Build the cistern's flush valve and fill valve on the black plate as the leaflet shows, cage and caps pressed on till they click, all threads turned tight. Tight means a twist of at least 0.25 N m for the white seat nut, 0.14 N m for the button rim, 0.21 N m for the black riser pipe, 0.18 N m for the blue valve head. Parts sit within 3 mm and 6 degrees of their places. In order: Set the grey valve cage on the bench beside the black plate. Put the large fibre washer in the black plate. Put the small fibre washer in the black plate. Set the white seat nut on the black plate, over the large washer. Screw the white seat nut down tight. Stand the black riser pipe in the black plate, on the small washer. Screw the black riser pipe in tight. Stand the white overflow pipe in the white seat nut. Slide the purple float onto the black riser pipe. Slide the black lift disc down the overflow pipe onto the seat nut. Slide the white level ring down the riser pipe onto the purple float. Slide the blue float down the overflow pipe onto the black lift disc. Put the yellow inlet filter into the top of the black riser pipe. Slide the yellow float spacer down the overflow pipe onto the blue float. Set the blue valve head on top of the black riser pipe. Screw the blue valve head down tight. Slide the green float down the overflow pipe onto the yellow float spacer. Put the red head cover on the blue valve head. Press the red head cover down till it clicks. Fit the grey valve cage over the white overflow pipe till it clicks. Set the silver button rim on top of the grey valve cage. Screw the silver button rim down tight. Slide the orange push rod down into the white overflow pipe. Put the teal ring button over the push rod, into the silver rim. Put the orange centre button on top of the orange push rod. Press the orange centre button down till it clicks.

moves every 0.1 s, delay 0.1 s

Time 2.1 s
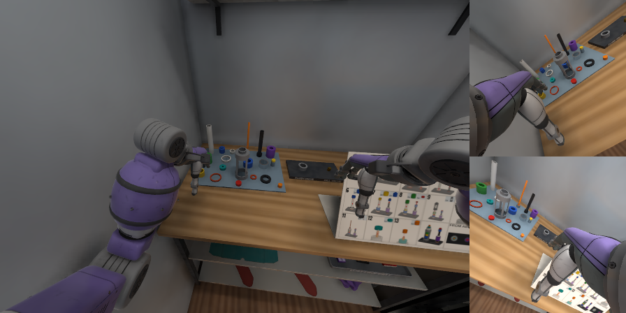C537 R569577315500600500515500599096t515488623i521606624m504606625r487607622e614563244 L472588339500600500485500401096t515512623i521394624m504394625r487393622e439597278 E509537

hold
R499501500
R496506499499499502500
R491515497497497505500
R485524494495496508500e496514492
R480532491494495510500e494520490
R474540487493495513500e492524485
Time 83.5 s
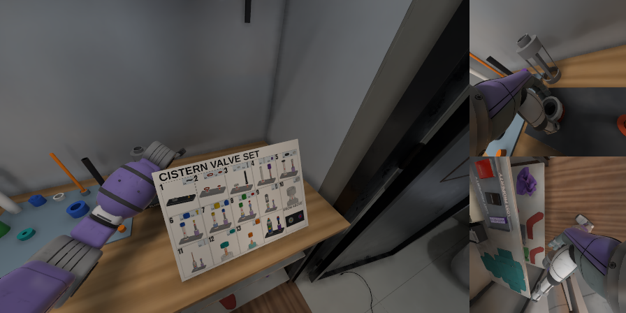C537 R528666239404512525517597515096t515488623i521606624m504606625r487607622e576586167 L423618358499600500587501450060t515491624i523416625m506416625r490460566e417588277 E509537

Li500505500
L500500500500501500500t500495500i500505500m500505500
L500500500500502500500t500501500i500505500m500505500
Li500505500m500505500
L500500500500502500500t500496500i500501500m500501500
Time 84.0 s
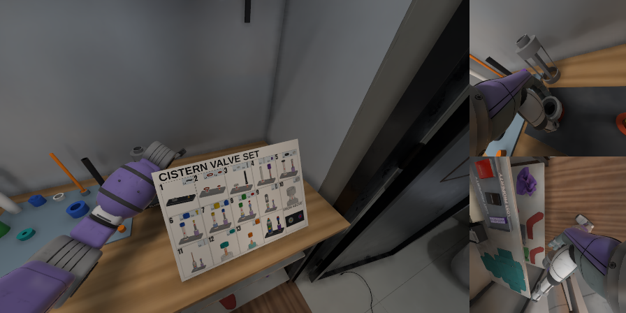C537 R527666239404512525517597515096t515488623i521606624m504606625r487607622e576586167 L423618358499600500586501449051t515488625i523422625m506421625r490460566e417588277 E509537

Lt500483498i500505499m500505498r500500498
L501500500500503500500t501472495i499510498m500510497r500500497
L500500500500517500500t501470494i499513498m499513496
L499500500500536500500t502470493i499515497m499516496r500500497
L499500500500548500500i499515497r500500497
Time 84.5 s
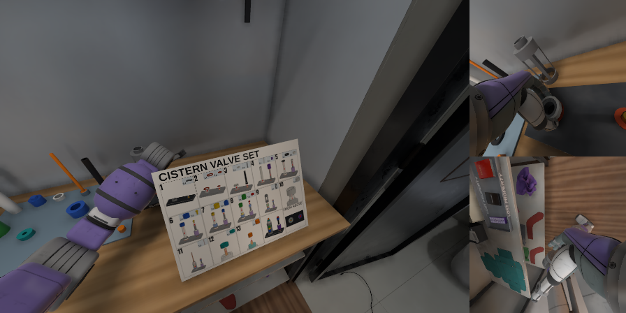C537 R527666239404512525516598515096t515488623i521606624m504606625r487607622e576586167 L423619358499600500580501440048t515486624i524423625m506422625r490460563e414588275 E509537

L499500500500551500500m500515496
L500500500500552499500r500499497
L500500500500553499500
L500500500500552499500
L500500500500551499500t501470493r500499498
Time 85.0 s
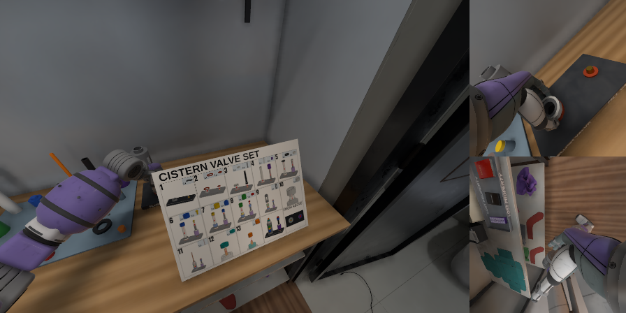C537 R528666239404512525517597515096t515488623i521606624m504606625r487607622e576586167 L423619358499600500503500400047t516486624i524424625m506423625r490459559e396580265 E509537

L499500500500552499500
L499500500500552499500
L500500500501551500500t500470493r500499498
L500500500501550500500
L500499500500537499500
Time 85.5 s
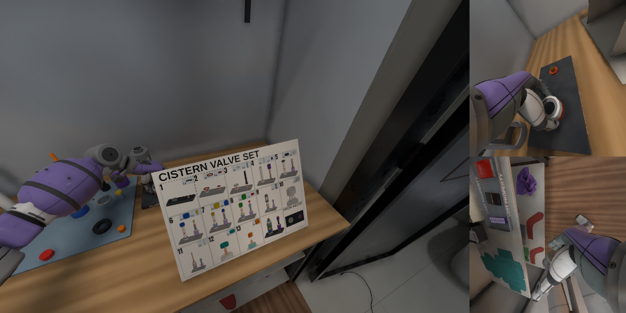C537 R527666239404512525517597515096t515488623i521606624m504606625r487607622e576586167 L423619358499600501423500436047t516486624i524424625m506423625r490458557e395572272 E509537

L501499501500517499500
hold
hold
L500499501500501500500t499481497i499509499m500509498
Lt500497500i500501500m500502500
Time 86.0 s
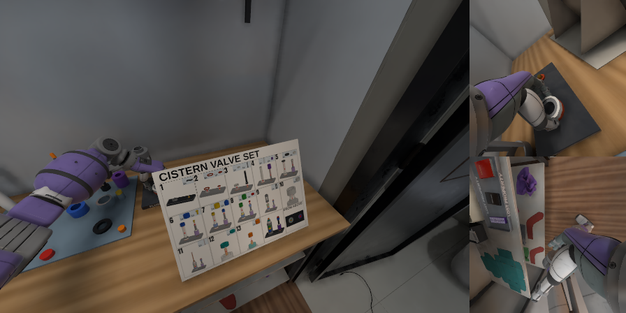C537 R528666239404512525517597515096t515488623i521606624m504606625r487607622e576586167 L423619358500600501407500464047t516486624i524424625m506423625r490457555e400571279 E509537

L500500501500501500500t500501500i500499500m500499500
L500500501500498500500t500501500i500499500m500499500
L500500501499480500500t500501500i500498500m500498500
L500500500499460500500t499502500i500497500m500497500
L499500499500451500500t499505500i500494500m500494500r500501503
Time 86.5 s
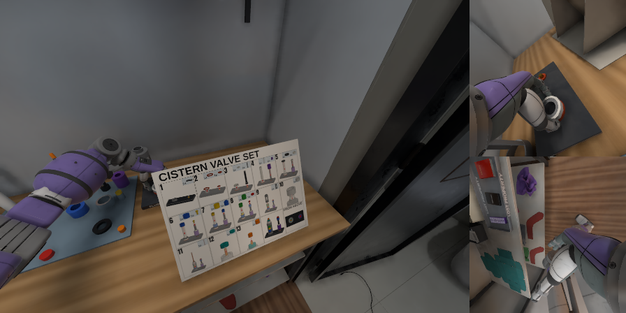C537 R527666239404512525517598515096t515488623i521606624m504606625r487607622e576586167 L423619358500600501411500455052t517489625i525422625m506422625r490457555e399571277 E509537

L500500500501450500500t499503500i499494500r500501505e486508471
L501500501501449500500t499501500i499497500r500501505e498516480
L501500501500447499500r500501506
L500500500500447499500r500501505
L499499501500447500500r500501505
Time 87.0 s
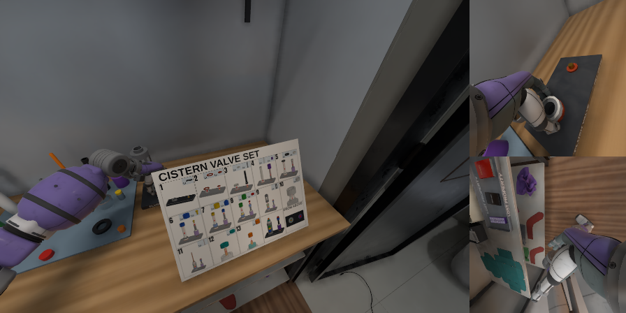C537 R527665239404512525517598515096t515488623i521606624m504606625r487607622e576586167 L423619358499600500480500402061t515492625i524416625m506416625r490459561e394577264 E509537

L499501500500447501500
L500501500500446501500t500499500
L500501500499446500500
L501501500499449500500
L501501499499467501500
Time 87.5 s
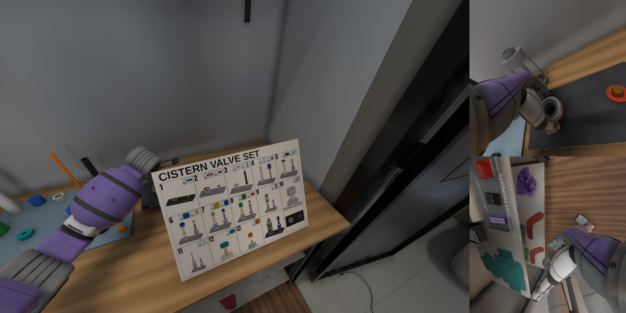C537 R527665239404512525517597515096t515488623i521606624m504606625r487607622e576586167 L423618358500600500568500427060t515491625i524416625m506416625r490460566e410587272 E509537

L501500499499485501500
hold
hold
L501501500
hold
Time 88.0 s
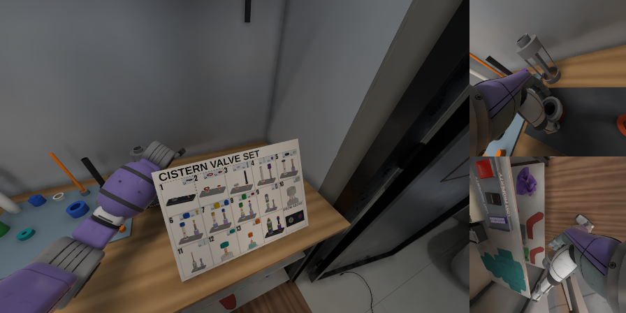C537 R528665239404512525517597515096t515488623i521606624m504606625r487607622e576586167 L423618358499600500587501450060t515491625i524416625m506416625r490460566e418588277 E509537

Lt500496500i500505500m500505500
L500500500500501500500
Li500505500m500505500
L499500499500501500500t499496500i500505500m500505500
L499500499500502500500i500505500m500505500
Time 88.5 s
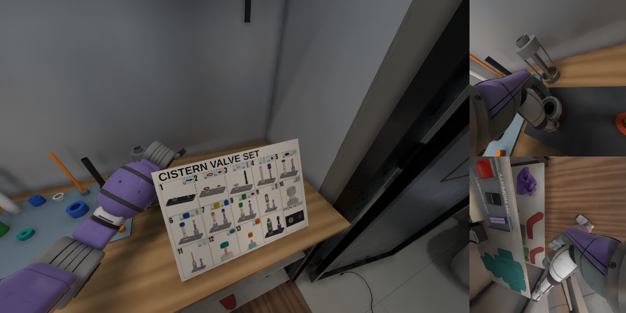C537 R527665239404512525517597515096t515488623i521606624m504606625r487607622e576586167 L423618358499600500586500449053t516488625i524421625m506420625r490460566e418588277 E509537

Lt499500500i500500501m500501500
L500500500500501500500t500490499i499504500m500504499r500500499
L501500500500501500500t501478496i499509498m500509497r500500497
L500500500500511500500t501470493i499514497m500514496
L500500500500530500500r500500497
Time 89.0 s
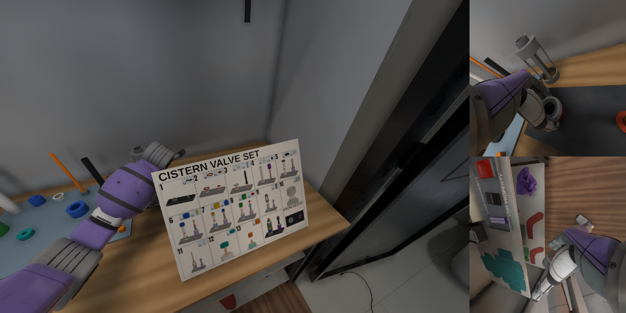C537 R527665239404512525517597515096t515488623i521606624m504606625r487607622e576586167 L423618358499600500585501447049t516486625i523423626m506422625r490460565e417589276 E509537

L499500500500545500500t501470493i499516497m500516496r500500497
L500500500500550500500
L500500500500552500500r500500497
L500500500500553499500
L500500499500552499500i498515497m499515496r500499497
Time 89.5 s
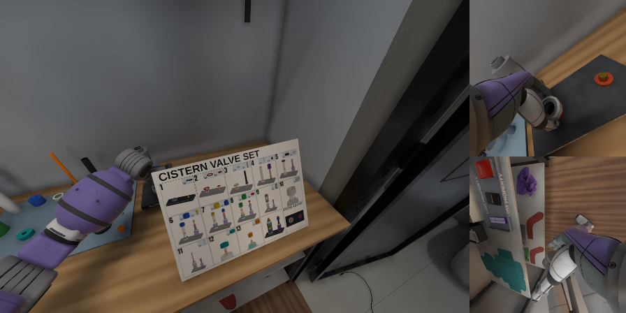C537 R527665239404512525517597515096t515488623i521606624m504606625r487607622e576586167 L423619358498600500528500404047t516486624i524424625m507423625r490459560e401584266 E509537

L500500499500552499500
L500500499500552499500
L499500500500552499500r500499498
L499500500500551500500
L500500500500552500500
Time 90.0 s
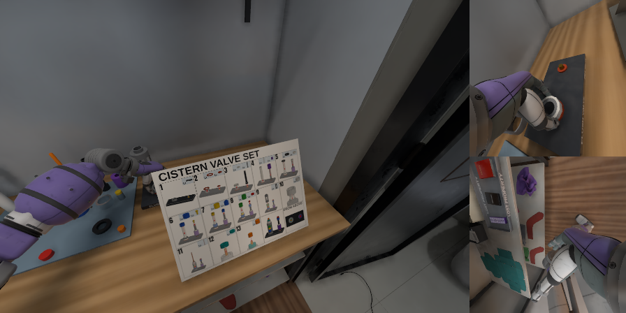C537 R527665239404512525517597515096t515488623i521606624m504606625r487607622e576586167 L423619358499600500441500419047t516485624i524424625m506423625r490458557e394574268 E509537

L500500500500543499500
L500499500500524499500
hold
hold
hold
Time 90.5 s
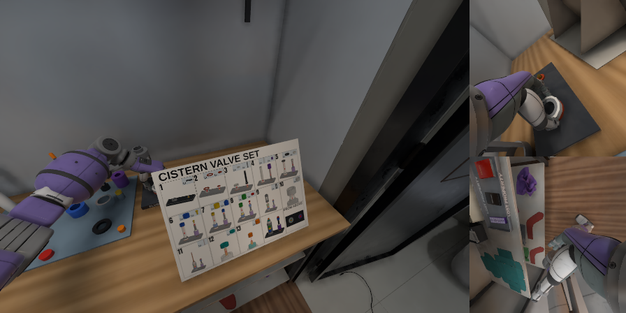C537 R527665239404512525517597515096t515488623i521606624m504606625r487607622e576586167 L423619358500600501407500464047t517485625i524424625m506423625r490458556e401571279 E509537

hold
hold
L499499500
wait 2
L500499500500501500500t499483497i499508499m500508498
Lt500498500i500501500m500501500
L500499500500502500500t500501500i500499500m500499500
L500499500500498500500t500501500i500499500m500499500
L499500500500480500500t500502500i500498500m500498500
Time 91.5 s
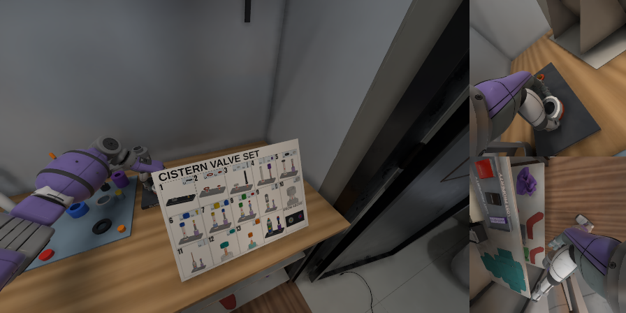C537 R527665239404512525517597515096t515488623i521606624m504606625r487607622e576586167 L423619358500600501406500465051t517487625i524422625m506421626r490458556e401571279 E509537

L499500500500460500500t500502500i500498500m500497500
L499500500500451500500t499505500i500494500m500494500r500501503
L500500500500449500500t499503500i499494500r500501505
L501500501501450500500i499496500m500497500r500501505
L501500501501449499500t499500500i500499500r500501506
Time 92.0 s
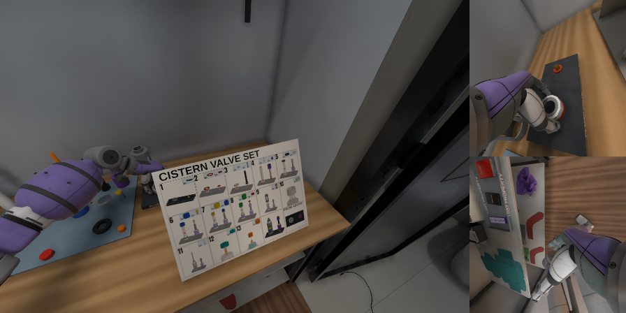C537 R528665239404512525517597515096t515488623i521606624m504606625r487607622e576586167 L423619358499600500445499416061t516492625i524416626m506416626r490459559e393573267 E509537

L500500500501448499500t499499500i500501500r500501505
L499500500500447500500
L500500501500446500500r500500502
L500500501500446500500
L500501500499446500500
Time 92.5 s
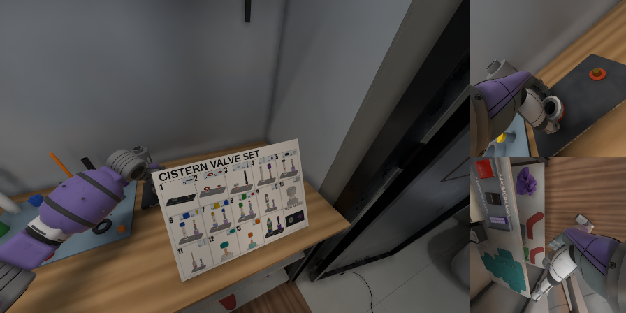C537 R527665239404512525517597515096t515488623i521606624m504606625r487607622e576586167 L423618358500600500533500406061t515491625i524416626m506415626r490460565e400582267 E509537

L500501500499447501500
L501500500499464501500
L501500499499484501500
hold
hold
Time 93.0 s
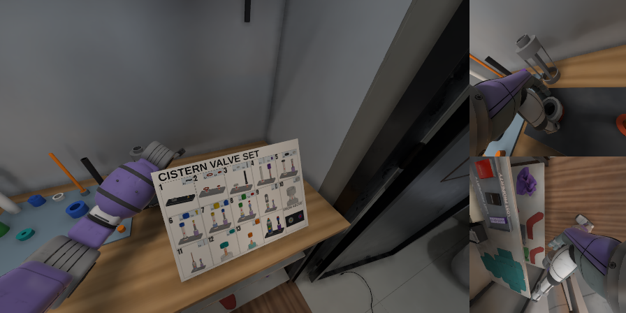C537 R527665239404512525517598515096t515488623i521606624m504606625r487607622e576586167 L423618358500600500586500450060t515491625i524416626m506415626r490460566e416587277 E509537

hold
hold
L500501500
L500501500
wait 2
Lt500499500i500501500m500502500
Lt500496500i500505500m500505500
L500500500500501500500m500505500
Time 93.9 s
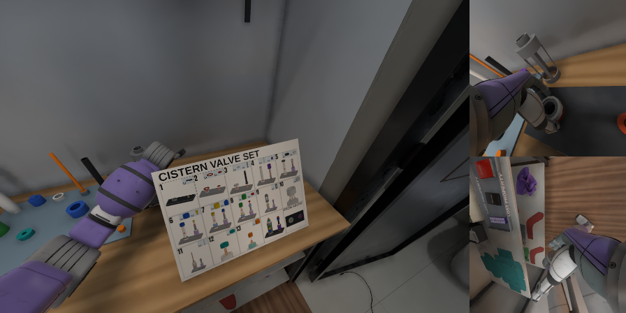C537 R527665239404512525517597515096t515488623i521606624m504606625r487607622e576586167 L423619358499600499586500450060t515491625i524416626m506416626r490460566e416587277 E509537

L500500500500502500500t500496500i500505500m500505500
L500500500500502500500t500501500i500505500m500505500
Li500505500m500506500
L500500500500501500500t500496499i500502499m500502499
L501500500500505500500t500483498i499506499m500506498r500500498
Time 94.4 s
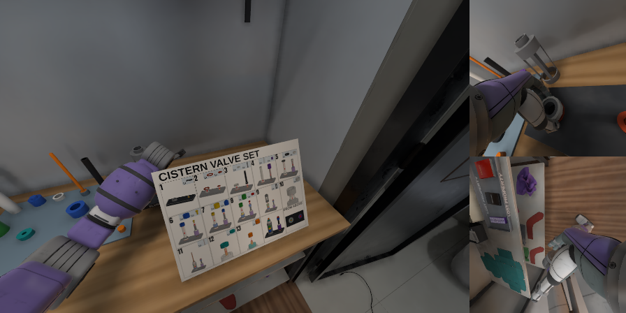C537 R528665239404512525517597515096t515488623i521606624m504606625r487607622e576586167 L423619358499600499585500447052t516489625i524423626m506423626r490460566e416587277 E509537

L501500500500522500500t501472495i499511498m500510496r500500497
L501500500500540500500t501471494i499513498m500513496
L500500500500549500500t502470494i499516498m500516496r500500497
L500500500500551499500r500500497
L500500500500551499500
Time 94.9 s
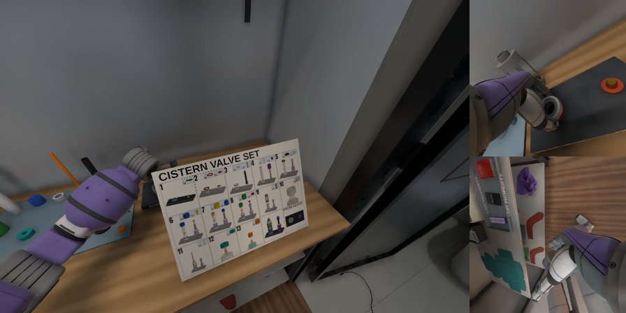C537 R528665239404512525517597515096t515488623i521606624m504606625r487607622e576586167 L423619358498600500544500410048t516486624i524423625m506423625r490460562e405585269 E509537

L500500499500552499500i498515497r500499497
L500500499500552499500
L500500499500551499500
L500500499500551500500r500499497
L500500499500549500500
